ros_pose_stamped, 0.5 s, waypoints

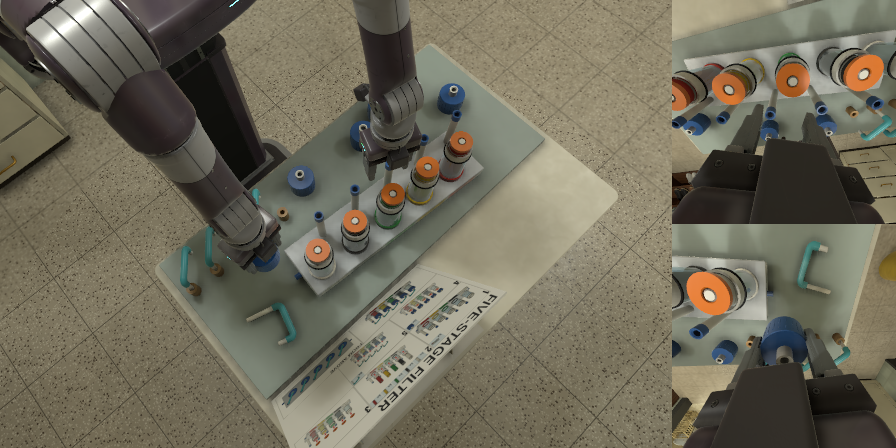R 430 -167 1022, 1 0 -100, 15 -99 0, 57. L 469 115 1043, 0 0 -100, -38 -92 0, 57. Base. Camera 716 -197 1854, -27 19 -95, 67 74 -4
right_pose: {position: {x: 0.4299, y: -0.1669, z: 1.0221}, orientation: {x: -0.997, y: -0.073, z: -0.006, w: 0.002}}
right_gripper: {position: 0.0572}
left_pose: {position: {x: 0.4686, y: 0.1154, z: 1.0432}, orientation: {x: 0.981, y: -0.194, z: 0.001, w: 0.001}}
left_gripper: {position: 0.0571}
base: {forward: 0.0000, left: 0.0000, turn_left: 0.000}

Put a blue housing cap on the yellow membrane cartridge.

right_pose: {position: {x: 0.4617, y: -0.1251, z: 1.0593}, orientation: {x: -0.883, y: -0.469, z: -0.004, w: 0.000}}
right_gripper: {position: 0.0476}
left_pose: {position: {x: 0.3573, y: 0.1756, z: 0.9910}, orientation: {x: 0.968, y: -0.252, z: -0.002, w: 0.002}}
left_gripper: {position: 0.0758}
